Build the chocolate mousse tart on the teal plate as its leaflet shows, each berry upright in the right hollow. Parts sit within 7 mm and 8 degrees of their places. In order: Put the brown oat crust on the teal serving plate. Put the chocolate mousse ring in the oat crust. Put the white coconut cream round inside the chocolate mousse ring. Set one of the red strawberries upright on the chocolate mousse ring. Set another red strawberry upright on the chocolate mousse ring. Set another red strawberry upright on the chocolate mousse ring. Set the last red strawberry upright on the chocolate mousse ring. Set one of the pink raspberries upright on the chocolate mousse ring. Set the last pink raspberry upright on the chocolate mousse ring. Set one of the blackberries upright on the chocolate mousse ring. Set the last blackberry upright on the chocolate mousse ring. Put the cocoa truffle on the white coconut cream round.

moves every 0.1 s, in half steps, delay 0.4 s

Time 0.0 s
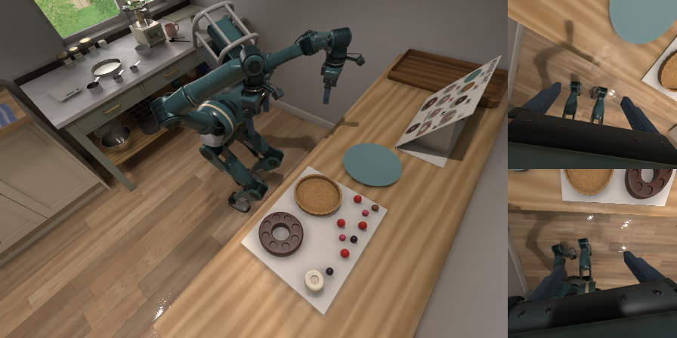C553 R487640404500600501456501410110e418613393 L558656455499600499457499410110e546634522

hold
R500496500 L500496500
R500488500e500488500 L500488500e500488500
R500476500e500474500 L500476500e502474500
R500464500e500462500 L500464500e502462500
R500454500e500458500 L500454500e498456500
R500448500e501454502 L500446500e497452497
R500450500e501454502 L500448500e497454497
R500454500e500456502 L500456500e498456500
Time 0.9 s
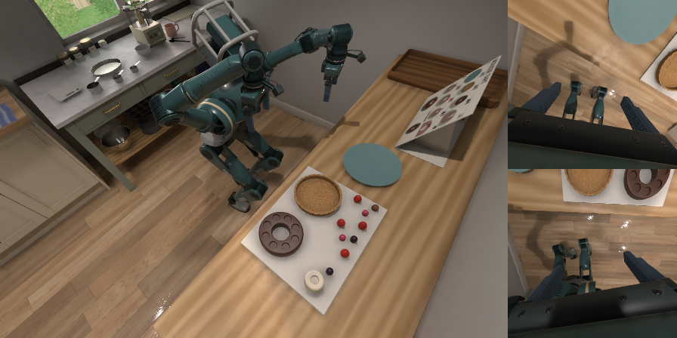C553 R487636404500600501456501410110e418610393 L558652455499600499457499410110e546631522

R500458500e500458500 L500460500e500458500
R500458500e500458500 L500458500e500458500
R500458500e500458500 L500458500e500458500
R500458500e500458500 L500458500e500458500
R500458500e500458500 L500458500e500458500
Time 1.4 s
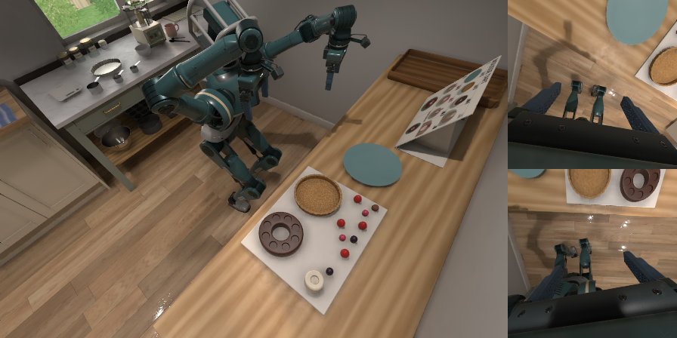C553 R487623404500600501456501410110e418598394 L558639455499600500457499410110e546619521

R500460500e500460500 L500460500e500460500
R500462500e500462500 L500462500e500462500
R500464500e499462498 L500464500e502462500
R500460500e500458500 L500460500e500458500
R500460500e500458500 L500460500e500458500
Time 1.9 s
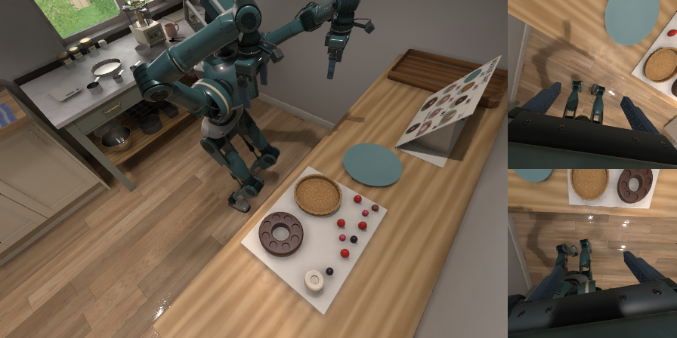C553 R487611404500600501456501410110e418587394 L558628455499600499457499410110e546607521

R500464500e499460498 L500464500e502462500
R500472500e497464495 L500472500e505466503
R500484500e499478496 L500484500e503480503
R500496500 L500496500
hold
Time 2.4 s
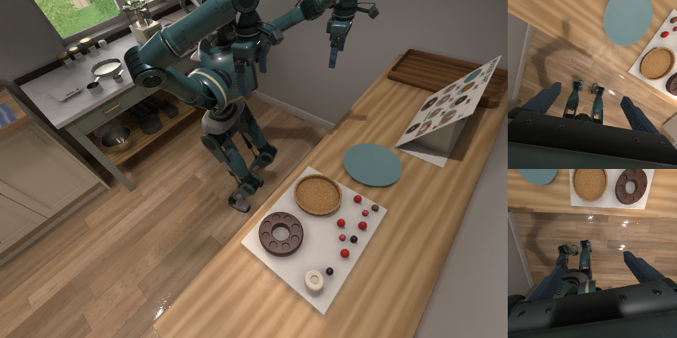C553 R487602404500600501456501410110e418576394 L558618455499600500457499410110e546597522

hold
hold
hold
B502498497
B504494492
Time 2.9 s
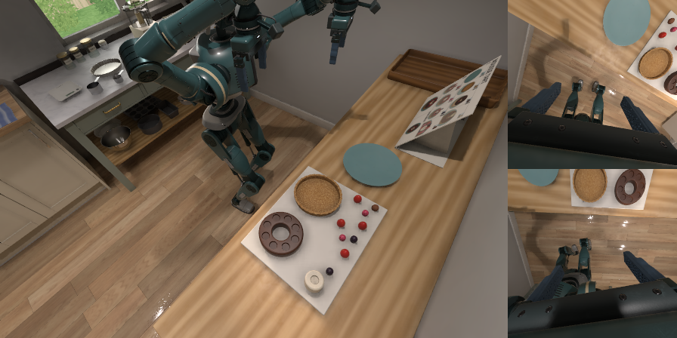C553 R487598404500600501456501410110e418571393 L558615455499600499457499410110e546592522

B507489485
B510485479
B514481474
B516477469
B518473464
B520470459
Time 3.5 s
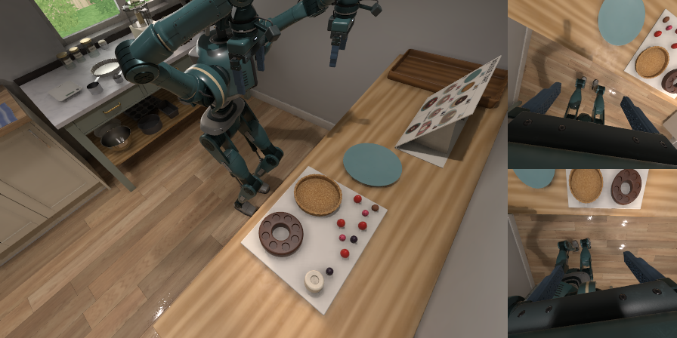C553 R485598400500600501454500411110e416571391 L558614448499600499454499411110e547592517

B522468456
B523465453
B525463450
B526462447
B526461446
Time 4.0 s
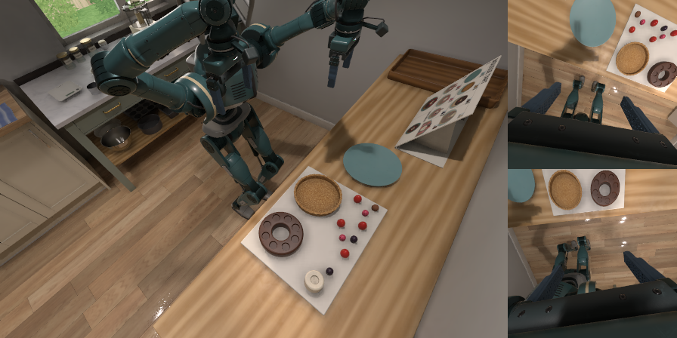C553 R473598379500600501442501418110e405571380 L552614417499600500443499418110e551592489

B526460446
B526460447
B525461447
B525462449
B524464451
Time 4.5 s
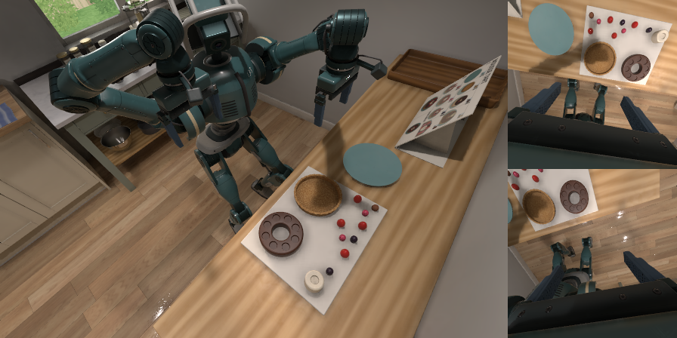C553 R452598351500600501428501431110e385571366 L537615374499600500428499430110e549592446

B523466454
B521469457
B519472461
B516475466
B514479471
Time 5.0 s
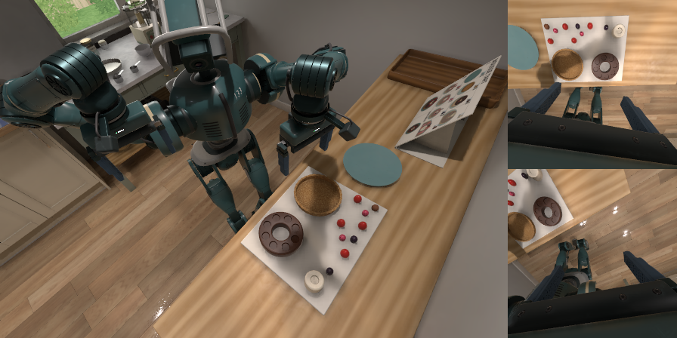C553 R426598329500600501416501446110e363571356 L513615335499600500416499445110e539592402

B512483477
B509488482
B506492488
B503496494
hold
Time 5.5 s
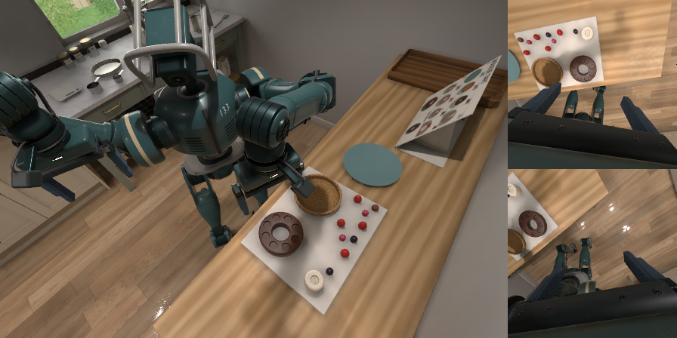C553 R405598317500600501410501457110e346571352 L493614312499600500410500457110e526592373

hold
hold
hold
hold
L514520520500496502460e534498521
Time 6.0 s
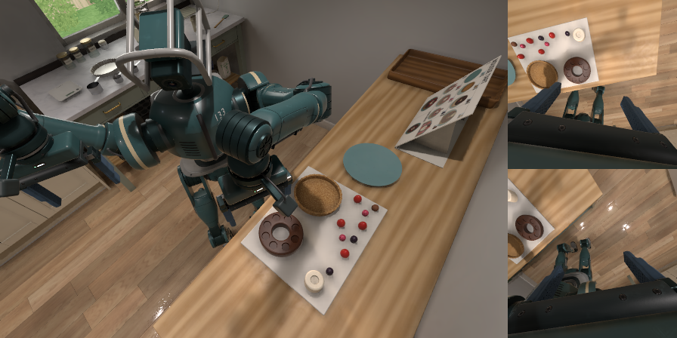C553 R401598314500600501408501460110e341571351 L488614307499600500409499459110e522592365

L531540540498492501460e567496545
L544554556497488503460e583492567
L549562563499486504460e581498573
L550566566499484504460e580516571
L550566566499484506460e576530568
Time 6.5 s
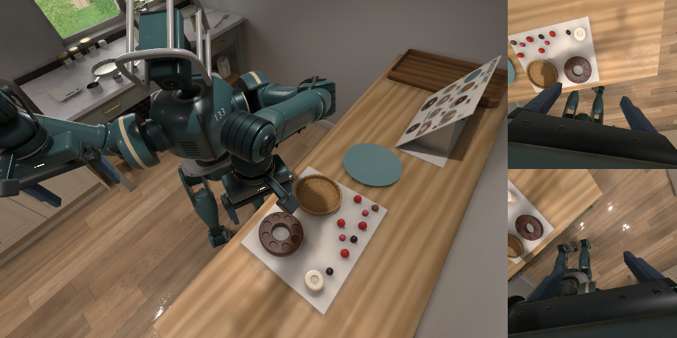C553 R400598314500600501408501460110e341571351 L490617309499600500409499458102e525592367

L550566566499486506463
L550564566499486504500
L549564563497484503500
L549566563497484503500
L550566566497486503500
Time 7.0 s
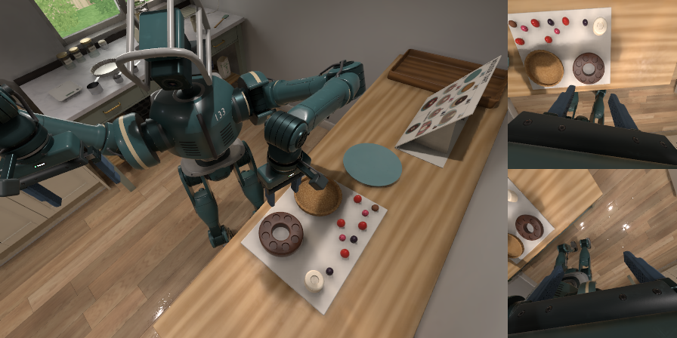C553 R401598314500600501408501460110e341571351 L503634326495600497416494446057e546595386

L550566566499486504500
L550564566499486504500
L551564564498486501500
L551566564498484501500
L550566566497484503500
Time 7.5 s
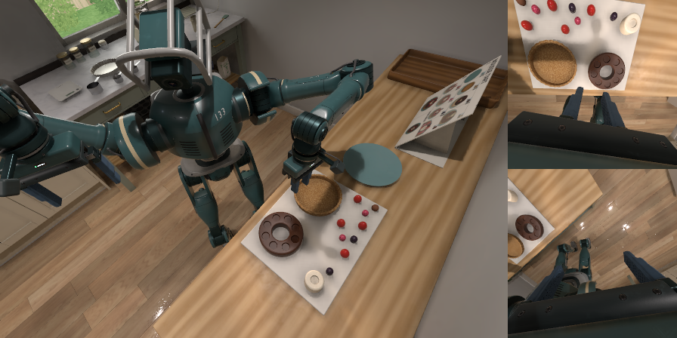C553 R401598314500600501408501460110e341571351 L516652344492599493425490435034e561607406

L550566566497486503500
L550564566498486501500
L548564565498486501500
L550566566497486503500
L551564564497486503500
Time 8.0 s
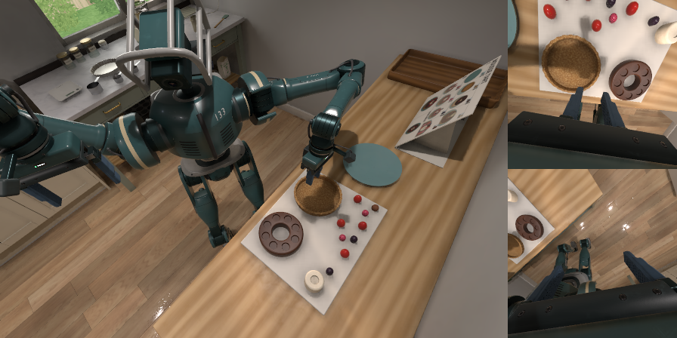C553 R401598314500600501408501460110e341571351 L529670362491599489435486425034e566621432

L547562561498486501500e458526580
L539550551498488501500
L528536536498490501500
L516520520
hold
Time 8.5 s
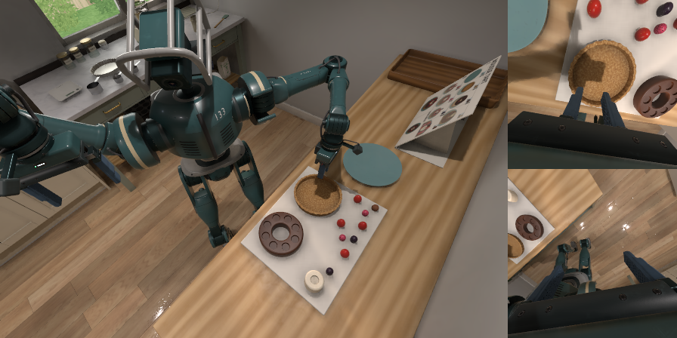C553 R401598314500600501408501460110e341571351 L542687379490598485446482418034e559631460

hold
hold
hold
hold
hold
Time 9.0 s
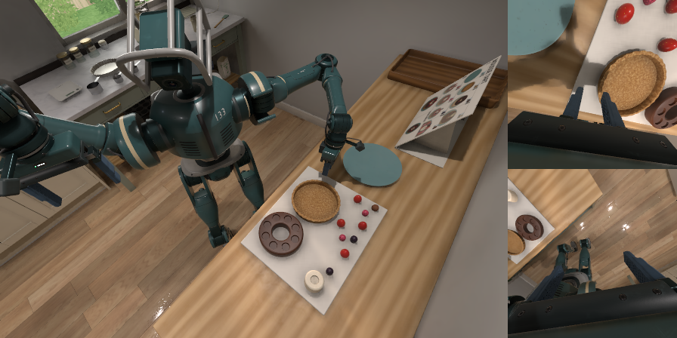C553 R401598314500600501408501460110e341571351 L547694386490598483450481415034e552633470

L497502479
L491504459
L490506454
L494504464
L496502481
hold
L500500500500500498500
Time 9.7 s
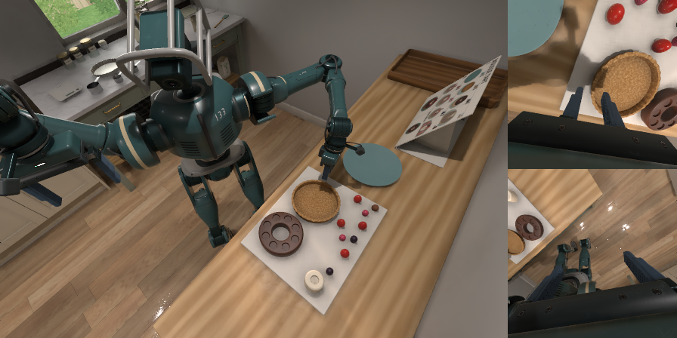C553 R401598314500600501408501460110e341571351 L546694380490598484450481415034e556632465

hold
L500500500500500500500
hold
hold
hold
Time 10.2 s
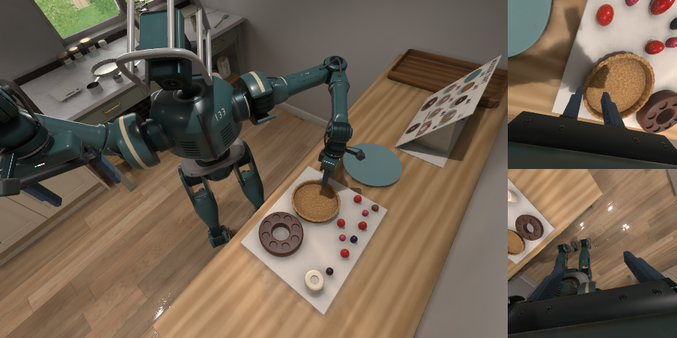C553 R401598314500600501408501460110e341571351 L546695377491598484450481415034e559631460

L495528505
L490556508
L492560506
L498546501
L500526500
hold
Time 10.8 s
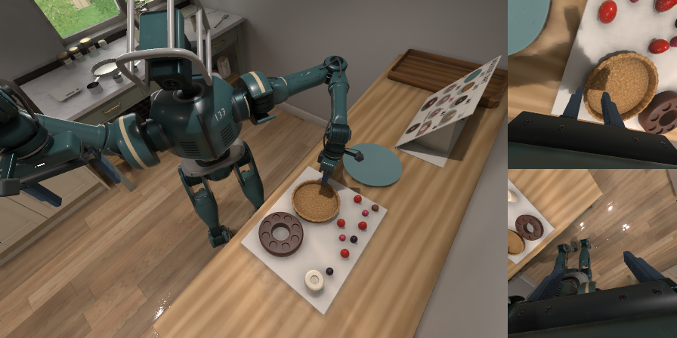C553 R401598314500600501408501460110e341571351 L545699377491598484450481415034e559631460

hold
L500500500500500500466
hold
hold
hold
hold
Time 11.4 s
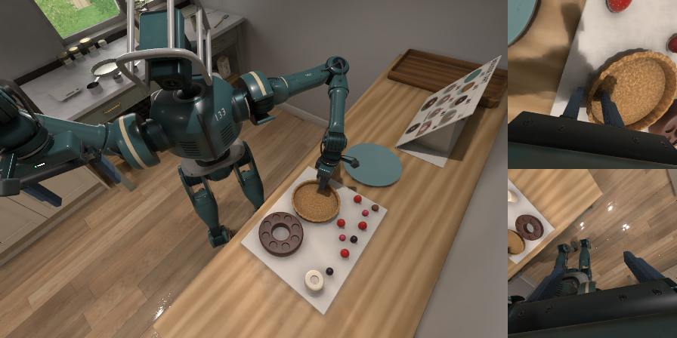C553 R401598314500600501408501460110e341571351 L544707378491598484450481415034e559631458

hold
hold
hold
L500466500
L503434503498498501500
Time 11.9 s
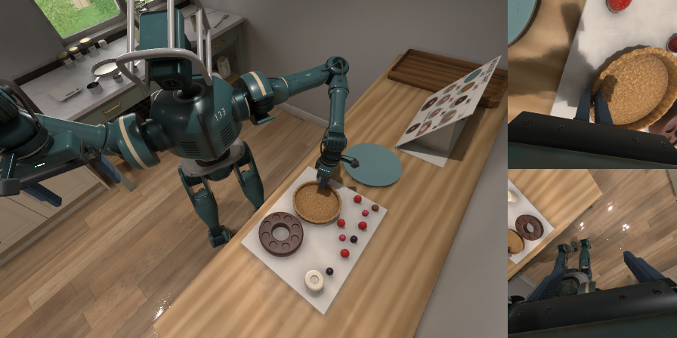C553 R401598314500600501408501460110e341571351 L544707378491598484450482415009e560631458

L522426518498484501500
L543436537498470501500e465514559
L558458551498464501500e457520568
L566478559498464500500e455520559
L569490562500462500500e456516553
L569492562498462500500e458512545
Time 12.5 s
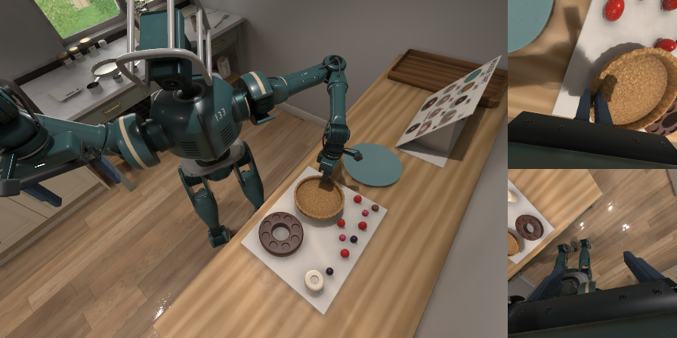C553 R401598314500600501408501460110e341571351 L546697380491598484454481413009e557631463

L572496561498462500500e462512540
L574500559498464500500e468510531
L576508553498464500500e479506518
L574520544498464500500e490504508
L560530525498468500500e500500500
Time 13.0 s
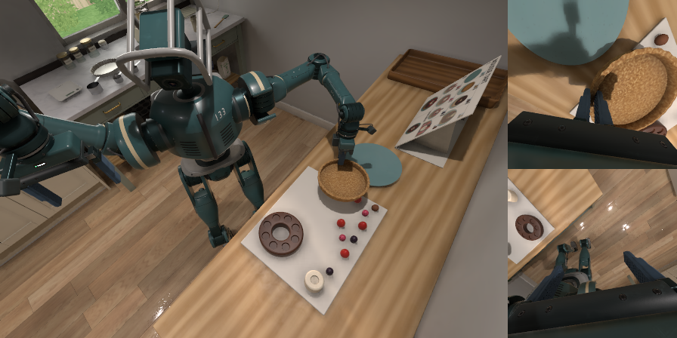C553 R401598314500600501408501460110e341571351 L564691395497598481486481403009e546636478

L544532506498476500500e508502492
L523520497499486498500
L507506496499496498500
hold
hold
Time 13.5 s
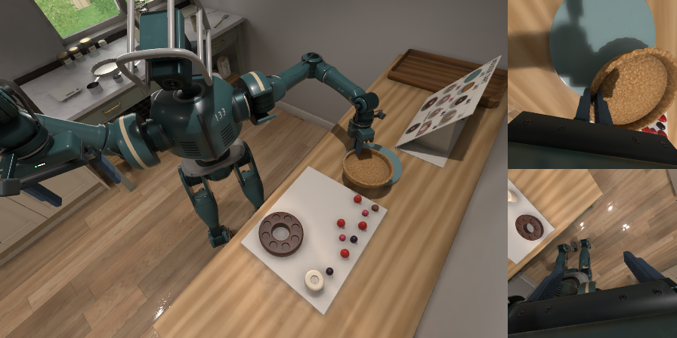C553 R401598314500600501408501460110e341571351 L583695408503598481519481404009e542637482

hold
hold
L500498500496500499500
hold
hold
